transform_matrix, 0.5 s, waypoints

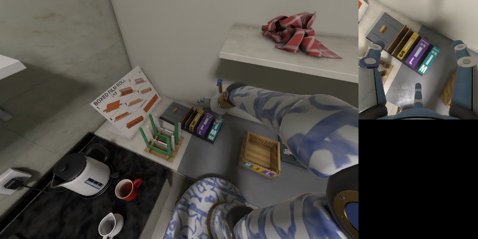R 483 195 1069, 52 24 -82, 4 -97 -26, 142, tips 0 -82 147, 71 41 147, -71 41 147. Base. Camera 9 181 1526, 57 25 -78, 40 -92 0
matrix: 0.856 0.035 0.516 0.483 -0.103 -0.966 0.237 0.195 0.507 -0.255 -0.823 1.069; gripper: 0.142; thumb: 0.000 -0.082 0.147; index: 0.071 0.041 0.147; middle: -0.071 0.041 0.147
base: 0.000 0.000 0.000

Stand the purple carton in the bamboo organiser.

matrix: 0.843 -0.044 0.536 0.491 -0.198 -0.953 0.232 0.192 0.500 -0.301 -0.812 1.070
